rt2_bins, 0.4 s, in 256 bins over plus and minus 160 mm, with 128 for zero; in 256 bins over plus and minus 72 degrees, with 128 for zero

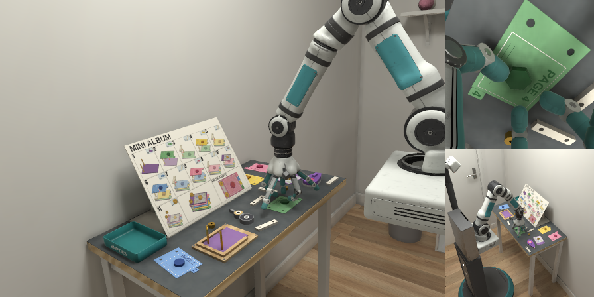R 468 20 823, 0 0 -100, 92 -39 0, 41, tips 0 -29 133, 113 -36 129, 17 23 133, -17 23 133, -113 -36 129. Base. Camera -28 1002 1339, 58 -76 -29, -81 -58 -7

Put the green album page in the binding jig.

0 129 128 112 129 128 129 188 128 128 128 128 128 128 128 128 128 128 128 128 128 128 128 128 128 128
